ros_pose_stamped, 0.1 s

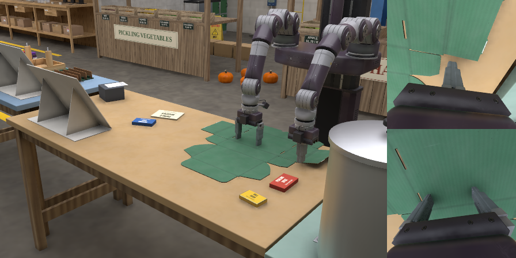R 526 -45 15, 0 0 -100, -1 100 0, 93. L 577 228 32, -1 0 -100, -1 100 0, 0. Base. Camera 1794 865 662, -67 -65 -36, -69 72 0
right_pose: {position: {x: 0.5261, y: -0.0448, z: 0.0148}, orientation: {x: -0.004, y: 1.000, z: 0.000, w: 0.001}}
right_gripper: {position: 0.0933}
left_pose: {position: {x: 0.5772, y: 0.2278, z: 0.0323}, orientation: {x: 0.003, y: -1.000, z: 0.001, w: 0.005}}
left_gripper: {position: 0.0000}
base: {forward: 0.0000, left: 0.0000, turn_left: 0.000}

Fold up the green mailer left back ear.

right_pose: {position: {x: 0.5253, y: -0.0446, z: 0.0040}, orientation: {x: -0.003, y: 1.000, z: 0.000, w: 0.002}}
right_gripper: {position: 0.0936}
left_pose: {position: {x: 0.5843, y: 0.2161, z: 0.0152}, orientation: {x: 0.003, y: -1.000, z: 0.003, w: 0.001}}
left_gripper: {position: 0.0002}
base: {forward: 0.0001, left: 0.0000, turn_left: 0.000}
